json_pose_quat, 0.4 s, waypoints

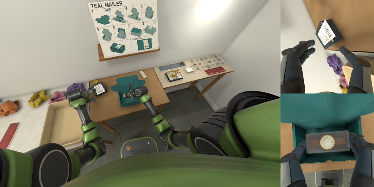R 551 -7 104, 50 3 -87, 6 -100 0, 106, tips 0 -61 145, 12 61 147, -12 61 146. L 591 319 148, 74 -17 -65, -55 41 -73, 64, tips 0 41 146, 12 -40 147, -12 -40 147. Base. Camera 100 -11 851, 51 -10 -86, -19 -98 0
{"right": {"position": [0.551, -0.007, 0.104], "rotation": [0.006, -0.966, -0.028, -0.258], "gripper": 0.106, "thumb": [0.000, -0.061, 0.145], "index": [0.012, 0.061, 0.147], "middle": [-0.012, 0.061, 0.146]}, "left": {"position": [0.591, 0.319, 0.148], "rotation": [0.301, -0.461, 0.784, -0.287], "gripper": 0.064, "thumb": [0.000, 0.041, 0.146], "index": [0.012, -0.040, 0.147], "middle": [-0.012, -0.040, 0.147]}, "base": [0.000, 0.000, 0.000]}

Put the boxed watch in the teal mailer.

{"right": {"position": [0.577, -0.003, 0.032], "rotation": [0.010, -0.966, -0.031, -0.258], "gripper": 0.091, "thumb": [0.000, -0.053, 0.148], "index": [0.012, 0.053, 0.148], "middle": [-0.012, 0.052, 0.147]}, "left": {"position": [0.591, 0.318, 0.148]}}
